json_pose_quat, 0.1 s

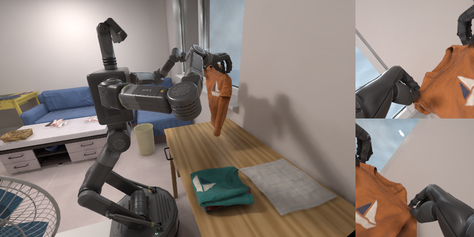R 569 -118 1246, 58 19 -79, 75 24 62, 0, tips 15 41 124, 25 50 125, 2 48 125, -12 47 122, -27 49 110. L 571 124 1246, 58 -21 -79, -74 27 -61, 0, tips 15 -39 124, 21 -49 125, 5 -49 125, -12 -47 122, -27 -49 110. Base. Camera 133 -915 1362, 19 90 -39, 97 -23 -7
{"right": {"position": [0.569, -0.118, 1.246], "rotation": [0.190, 0.555, 0.765, 0.265], "gripper": 0.000, "thumb": [0.015, 0.041, 0.124], "index": [0.025, 0.050, 0.125], "middle": [0.002, 0.048, 0.125], "ring": [-0.012, 0.047, 0.122], "little": [-0.027, 0.049, 0.110]}, "left": {"position": [0.571, 0.124, 1.246], "rotation": [0.186, -0.543, 0.774, -0.267], "gripper": 0.000, "thumb": [0.015, -0.039, 0.124], "index": [0.021, -0.049, 0.125], "middle": [0.005, -0.049, 0.125], "ring": [-0.012, -0.047, 0.122], "little": [-0.027, -0.049, 0.110]}, "base": [0.000, 0.000, 0.000]}

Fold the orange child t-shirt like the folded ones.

{"right": {"position": [0.578, -0.119, 1.246], "rotation": [0.192, 0.555, 0.765, 0.265], "thumb": [0.019, 0.070, 0.109], "index": [0.019, 0.034, 0.117], "middle": [0.005, 0.039, 0.121], "ring": [-0.012, 0.048, 0.122], "little": [-0.027, 0.050, 0.110]}, "left": {"position": [0.580, 0.124, 1.246], "gripper": 0.001, "thumb": [0.019, -0.069, 0.109], "index": [0.019, -0.031, 0.117], "middle": [0.005, -0.041, 0.121], "ring": [-0.012, -0.048, 0.122], "little": [-0.027, -0.050, 0.110]}}
